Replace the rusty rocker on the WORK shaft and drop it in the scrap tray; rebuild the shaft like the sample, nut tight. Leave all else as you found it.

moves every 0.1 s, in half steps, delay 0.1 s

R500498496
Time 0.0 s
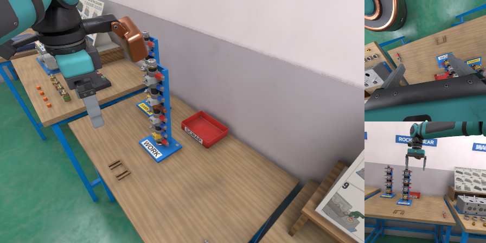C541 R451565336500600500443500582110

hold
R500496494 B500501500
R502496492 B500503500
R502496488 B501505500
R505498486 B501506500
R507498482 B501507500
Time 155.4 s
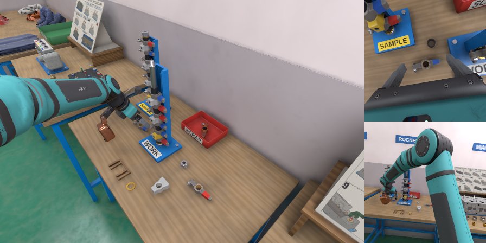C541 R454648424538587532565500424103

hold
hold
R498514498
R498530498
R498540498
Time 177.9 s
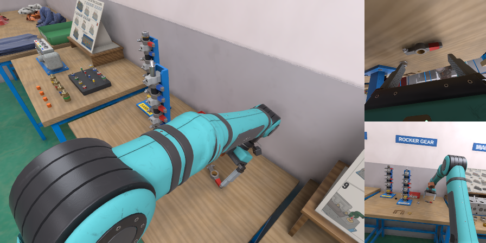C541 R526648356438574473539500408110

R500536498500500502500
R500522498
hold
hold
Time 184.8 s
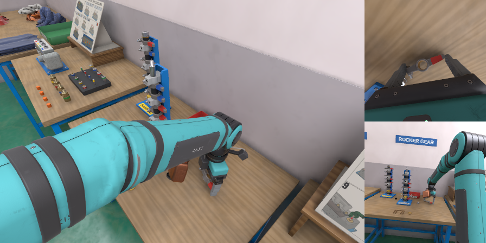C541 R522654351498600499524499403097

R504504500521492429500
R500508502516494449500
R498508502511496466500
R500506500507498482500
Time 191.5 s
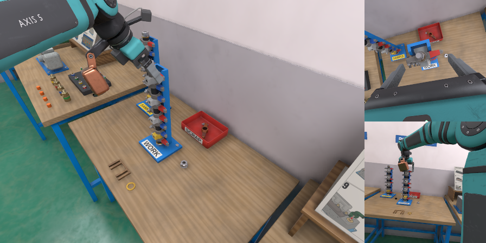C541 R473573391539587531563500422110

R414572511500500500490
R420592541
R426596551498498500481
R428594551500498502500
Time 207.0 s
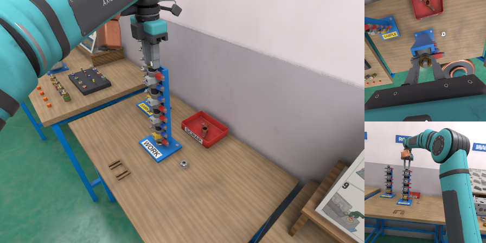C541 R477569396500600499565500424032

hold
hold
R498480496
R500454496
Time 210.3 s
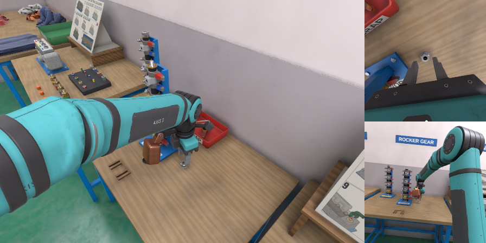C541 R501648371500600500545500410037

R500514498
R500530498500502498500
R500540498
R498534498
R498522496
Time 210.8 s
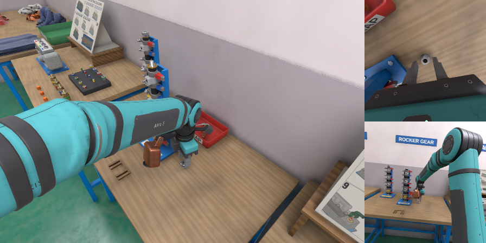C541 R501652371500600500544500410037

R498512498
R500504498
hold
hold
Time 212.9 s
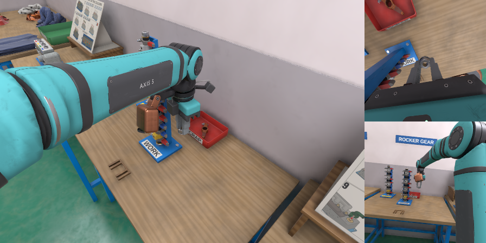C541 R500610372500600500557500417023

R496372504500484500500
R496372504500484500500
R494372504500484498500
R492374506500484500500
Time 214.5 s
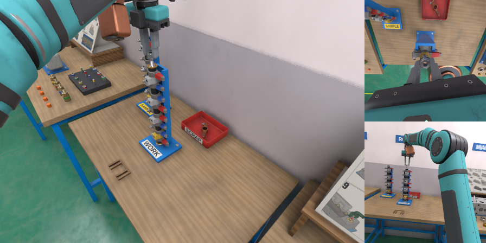C541 R477561396500600500582500443023

R500498498
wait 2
R500502496502498500500
R498508496
R498512496
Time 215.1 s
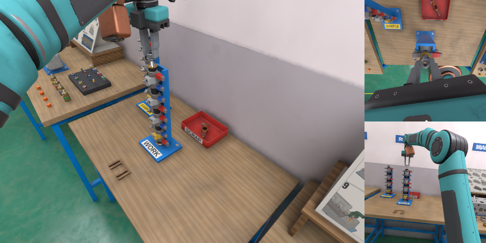C541 R477561396500600500582500443023

R498514496
R500514498
R500512498500504500500
R500504498500528500500
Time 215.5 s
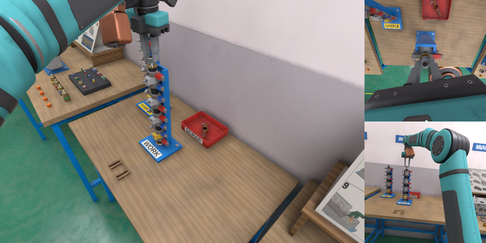C541 R477565396500600501582500443023

R500500498500558500500
R500500498500592500500
R500500498500614500500
R500500498500626500500
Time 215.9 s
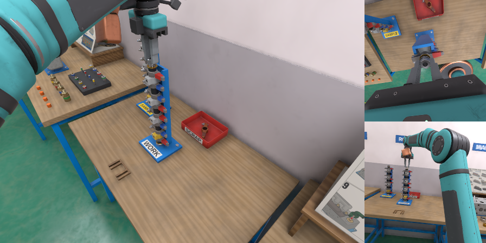C541 R477565396500600500561500421023

R500500498500630500500
R500500498500630500500
R500500498500630500500
R500500498502630500500
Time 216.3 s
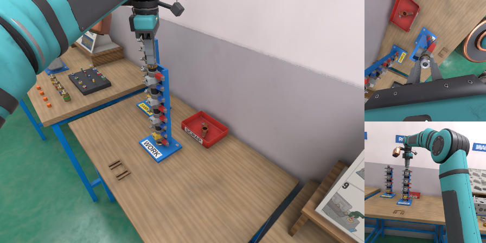C541 R477565396500600500486500401023

R500500498502630500500
R500500498500630500500
R500500498500630500500
R500500498500630498500
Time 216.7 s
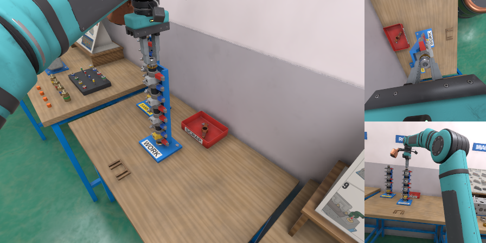C541 R477565396500600499413500451023

R500500498500628498500
R500500498500628498500
R502500498500630498500
R502500498500630498500
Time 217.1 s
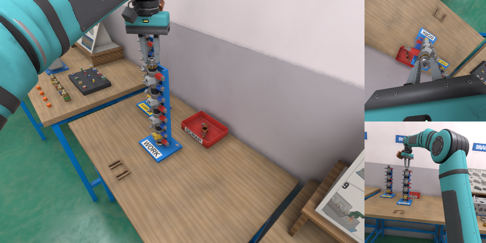C541 R477565396500600499405500530023

R502500498500630498500
R500500498500630498500
R500500498500630498500
R500500498500630498500
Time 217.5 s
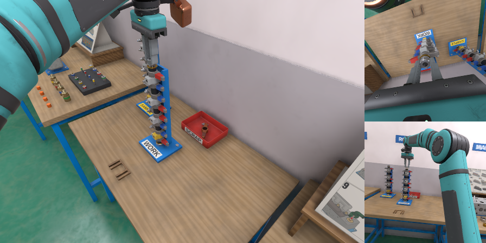C541 R477565396499600500448500585023

R500500498500630500500
R500500498498630500500
R500500498498630500500
R500500498498628500500
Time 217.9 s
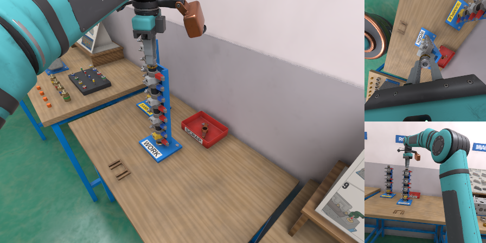C541 R477565396499600500527500596023

R500500498500614500500
R500500498500594500500
R500500498500560500500
hold
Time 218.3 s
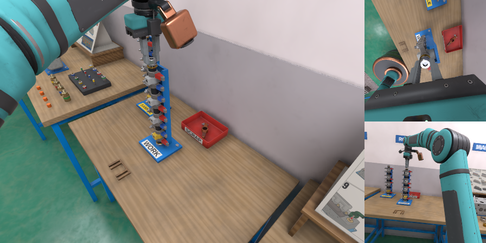C541 R477565396500600501584500554023

hold
hold
R500500498500500500515
hold
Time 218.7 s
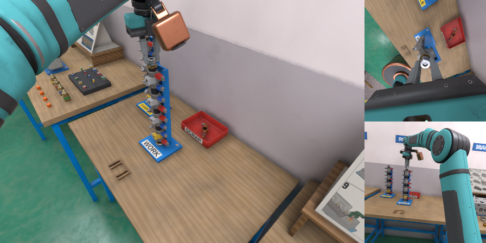C541 R477565396500600501590500543023

hold
hold
R498496494500498500500
R498496496500476500500
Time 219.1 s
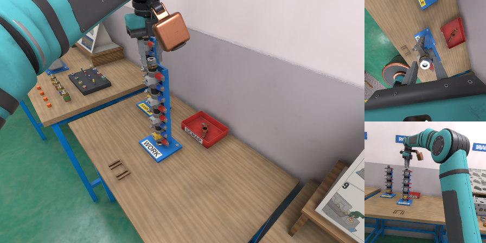C541 R477566396500600500590500543038

R500496496500446500500
R500496498500410500500
R500496496500388500500
R498496496500376500500
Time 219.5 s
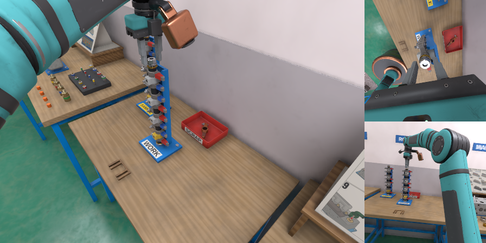C541 R477566396499600500574500567038

R498496496500372500500
R500496498502372500500
R500498498502372500500
R500496496502372500500
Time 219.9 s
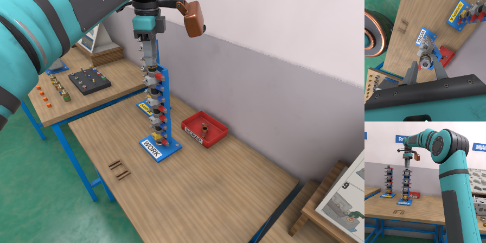C541 R477565396499600499503501600038

R500496496502372500500
R500496496502372500500
R500496498502372500500
R498496498500372500500
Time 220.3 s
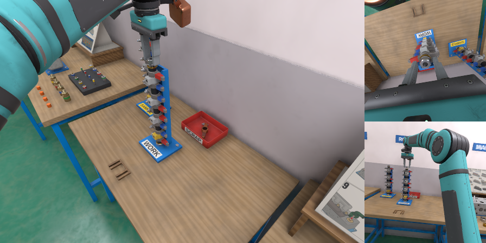C541 R477565396500600499430500571038

R498496498500372500500
R500498498500372500500
R500498496502372500500
R500496496502372500500
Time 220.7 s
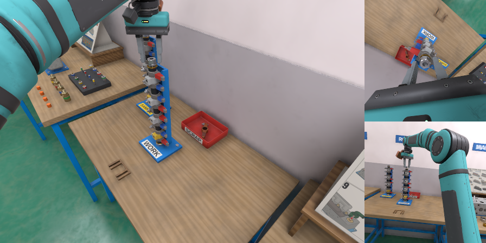C541 R477565396501600499400501497038

R500496496500372502500
R500496498500370500500
R500498498500370500500
R498496496500372500500
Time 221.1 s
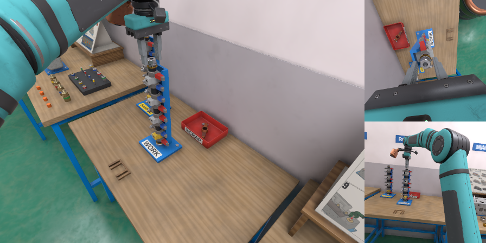C541 R477565396500600500434500425038

R498496496498372500500
R500496498498372500500
R500498498498372500500
R500496496500374500500
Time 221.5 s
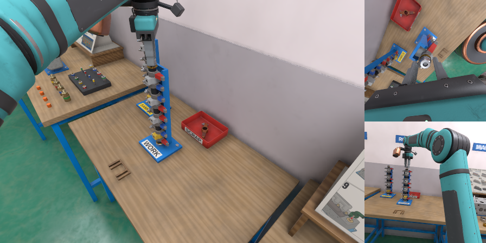C541 R477565396500600500510500400038

R498496496500386500500
R498496498500404500500
R498496498498438500500
R500498498498470500500
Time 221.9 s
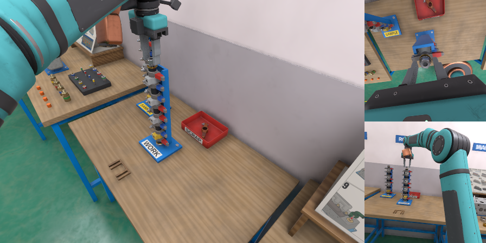C541 R477565396500600501578501437038

R500496496500492500500
hold
hold
R500498498500502500462
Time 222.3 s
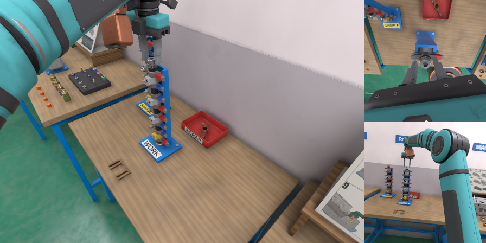C541 R477565396500600500583500444038

R500498498
hold
hold
hold
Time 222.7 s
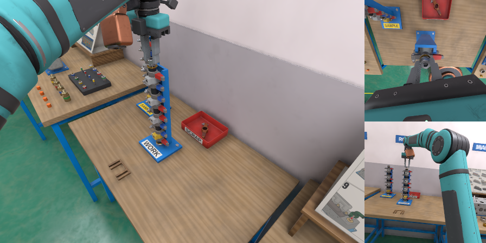C541 R477565396500600500582500443023

R498496496500522500500
R498496496500552500500
R498498496500588500500
R498498496500610500500
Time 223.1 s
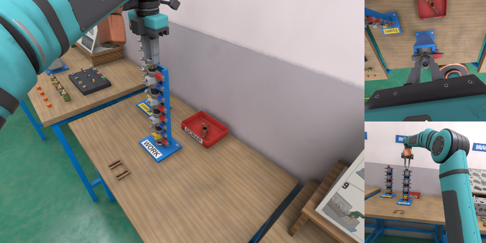C541 R477565396500600500569500428023

R498498496500624500500
R498498498500628500500
R498498498500628500500
R498498498500628500500
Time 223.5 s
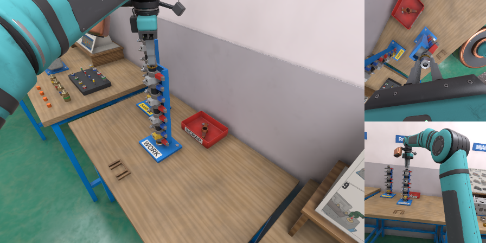C541 R477565396500600500499500400023

R498498498500628500500
R498498498500628500500
R498498498500628500500
R498498500500628500500
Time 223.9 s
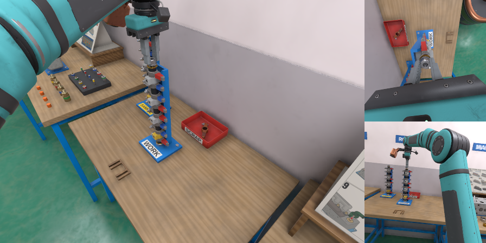C541 R477565396500600500427500432023

R498498500502628500500
R500498500502628500500
R500498500502628500500
R500498500502628500500
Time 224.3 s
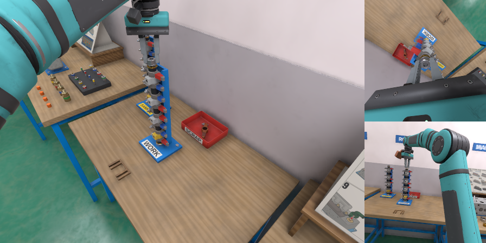C541 R477565396500600499400500507023

R500498500502628498500
R500498500502628498500
R500498500500630498500
R500498500500630498500
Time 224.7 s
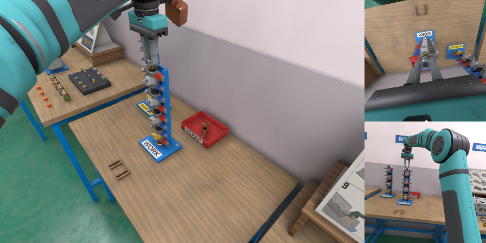C541 R476565396500600500437500577023

R500498500500628498500
R502498498500628498500
R502498498500628498500
R502498498500628498500
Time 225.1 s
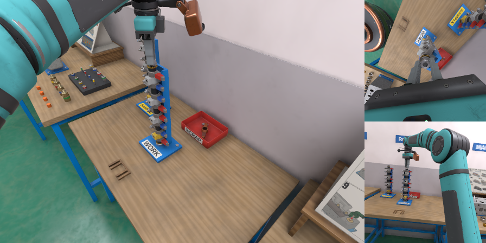C541 R476565396499600500514500599023

R502498498500628500500
R500498498500616500500
R500498496500600500500
R500498496498566500500
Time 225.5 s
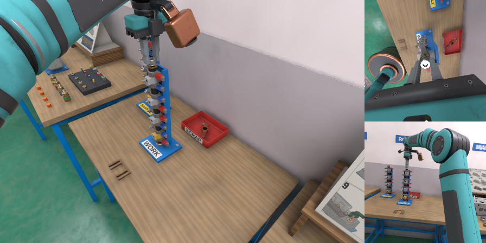C541 R476565396500600500579500561023

R500498496498534500500
hold
hold
hold
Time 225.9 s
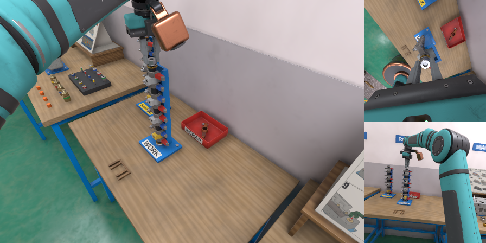C541 R477565396500600500591500542023

R500498496500500500515
hold
hold
hold
R500496498500490500500
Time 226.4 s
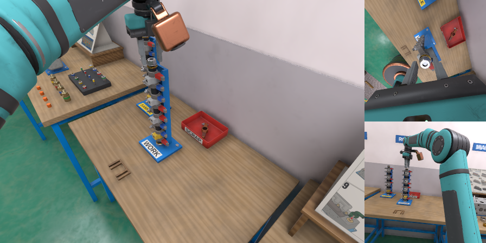C541 R477566396500600500591500542038

R500496498500466500500
R500496498500434500500
R498496496500404500500
R498496496500384500500
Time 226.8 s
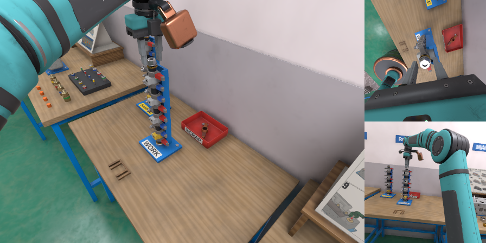C541 R477566396500600500571501571038

R498496496502374500500
R500498498502370500500
R500498498502370500500
R500496496502372500500
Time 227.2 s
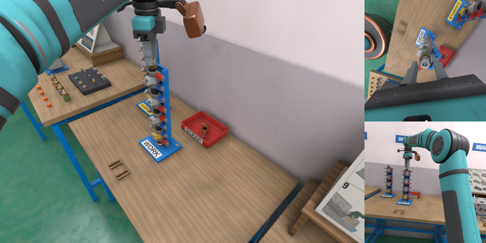C541 R477566396500600500508500600038

R500496496502372500500
R500496496502372500500
R500498498500372500500
R498498498500372500500
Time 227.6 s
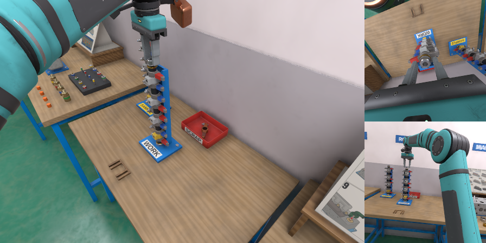C541 R477566396500600500425500567038

R498496496502372500500
R498496496502372500500
R500496496502372500500
R500498498500372500500
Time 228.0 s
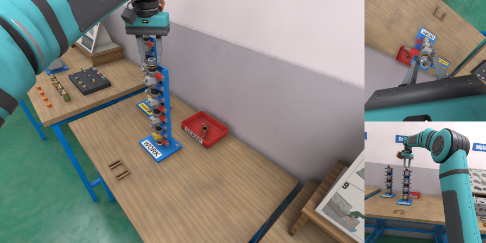C541 R477565396500600500400500491038

R500498498500372500500
R500496496500372500500
R500496496500372502500
R500496496498372502500
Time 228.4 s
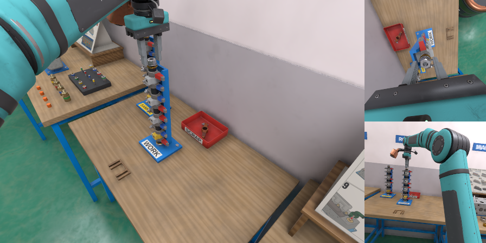C541 R477566396501600500431501428038

R500498498498372500500
R498498498500372500500
R498496496500372500500
R500496496500372500500
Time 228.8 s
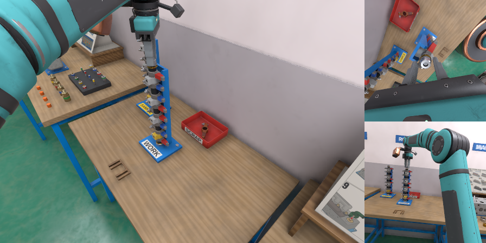C541 R477566396500600500515500401038

R500496498500376500500
R500498498500390500500
R498498498500412500500
R498498496500448500500
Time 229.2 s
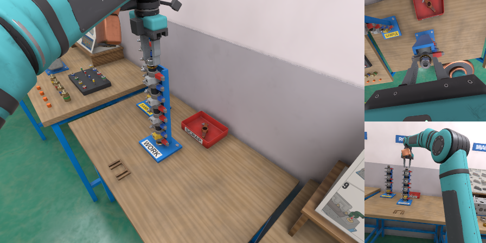C541 R477566396500600500572501431038

hold
R500496496
hold
hold
R500496498500500498462
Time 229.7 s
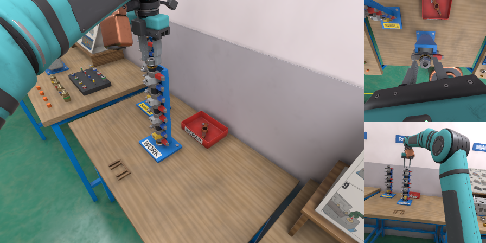C541 R477566396500600500582501443038

hold
hold
hold
R498498496500506500500
R498498496500532500500
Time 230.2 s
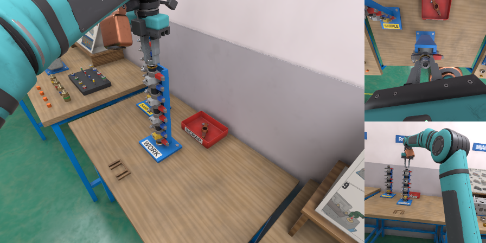C541 R477565396500600500582500443023

R498498496500562500500
R498498496500594500500
R498498496500614500500
R498498496500626500500
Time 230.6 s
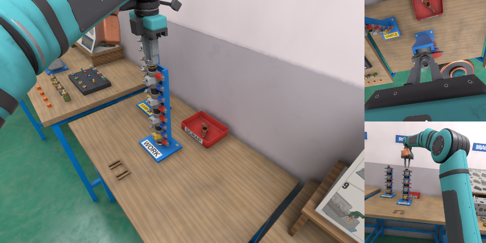C541 R477566396500600500551500414023

R498498498500628500500
R498498498500628500500
R498498498500628502500
R498498498500630502500
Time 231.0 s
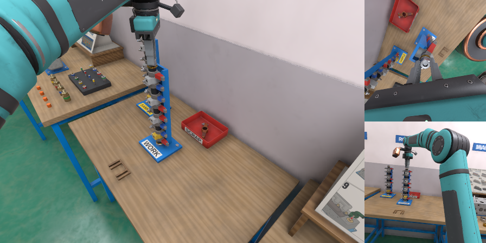C541 R477566396500600500483500401023

R498498498500630500500
R498498498500628500500
R498498498500628500500
R498498500502628500500
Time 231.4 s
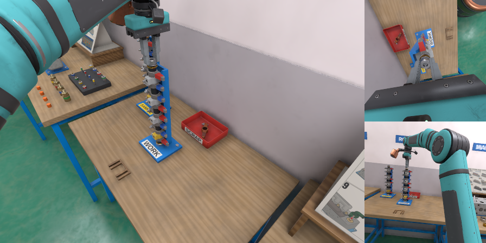C541 R477566396500600499416500445023

R500498500502630500500
R500498500502628500500
R500498500502628500500
R500498500500628498500
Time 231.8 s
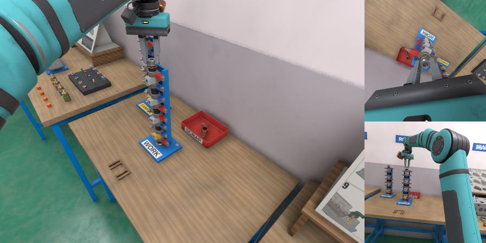C541 R477566396499600500406500533023

R500498500500630498500
R500498500500630498500
R500498500500628498500
R500498498500628498500
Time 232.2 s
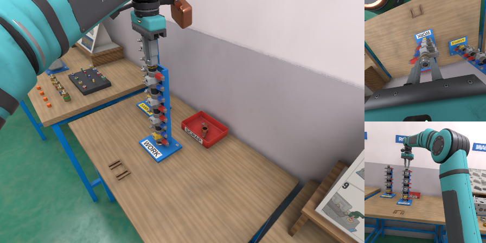C541 R476566396499600500451500587023

R502498498500628498500
R502498498500630498500
R502496498500628498500
R502496498500626500500
